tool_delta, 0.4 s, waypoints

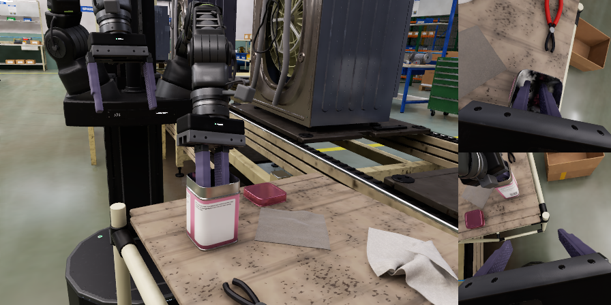R -208 131 721, 19 92 -33, -87 0 -49, 97. L -18 258 534, 6 90 -43, -84 -19 -52, 21. Camera 1094, 1 30 95, 100 -3 0

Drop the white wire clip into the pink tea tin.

R500500500500500500500 L500493401500501500500
